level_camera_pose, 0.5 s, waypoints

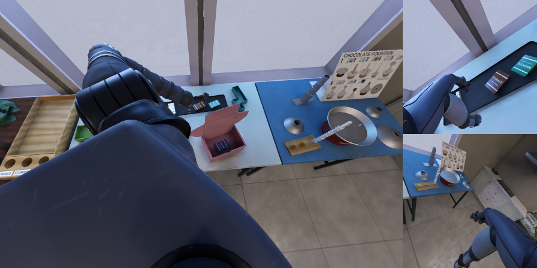R 525 382 -222, 0 100 0, 81 0 59, 96, tips 15 -12 123, 21 106 124, 4 106 125, -13 107 122, -28 104 102. L -82 708 533, 0 100 0, 23 0 -97, 61, tips 15 -9 125, 23 -85 125, 6 -85 125, -10 -40 66, -22 -39 60. Base. Head 54 64. Camera 806, 0 90 44, 100 0 0
R631595195500600500581500559096t500500500i500500500m500500500r500500500l500500500 L480677383500600500523500403061t500500500i500500500m500500500r500500500l500500500 B500500500 E500500

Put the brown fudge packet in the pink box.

R631596195 L498686400500600500549500413061l500501500
